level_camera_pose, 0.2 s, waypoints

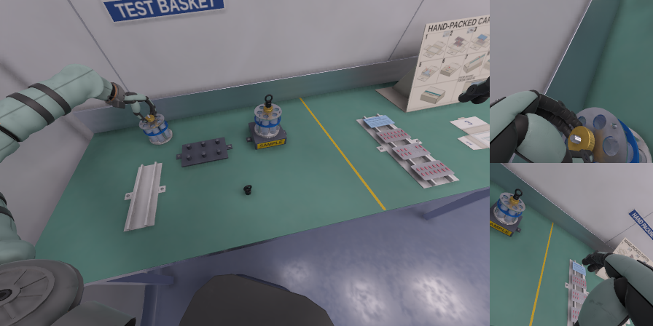R 259 140 121, 0 100 0, 25 0 97, 81, tips 13 -31 89, 18 110 90, 3 110 91. L -380 361 506, -1 100 -1, -37 -1 -93, 24, tips 13 -20 104, 20 -57 106, 5 -57 105. Base. Camera 464, -5 80 60, 100 6 0
R565535280500600500525500597081t500500500i500500500m500500500 L405590376499600499463499407024t500500500i500500500m500500500 B500500500

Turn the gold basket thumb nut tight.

L405590377500600499428500430010t500487497i499508498m500506498
